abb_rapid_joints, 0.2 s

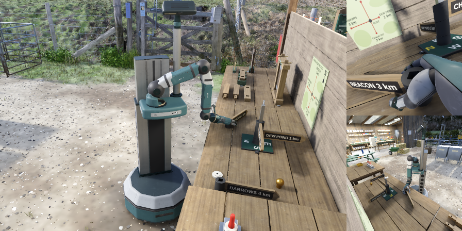R joints -83 59 121 -67 72, 93 565 31, -49 73 -48, 83 55 0, 60, tips 15 9 125, 21 84 126, 4 85 126. Torso joints 568. Base. Camera 1654 -299 931, -87 23 -44, 25 97 1
MoveAbsJ [-83.0,59.1,120.8,-67.3,71.6], vmax, fine, tool0;
g_MoveTo 60.1;
Set_thumb [15.4,9.3,124.6];
Set_index [20.9,83.9,125.7];
Set_middle [3.8,84.7,125.6];
Set_torso [567.6];
Set_base [0.0,0.0,0.0];

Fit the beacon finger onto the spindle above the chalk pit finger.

MoveAbsJ [-83.0,60.0,120.3,-67.6,71.6], vmax, fine, tool0;
g_MoveTo 60.4;
Set_thumb [15.5,8.9,124.6];
Set_index [20.9,84.1,125.7];
Set_middle [3.8,84.9,125.7];
Set_base [0.2,0.0,0.0];
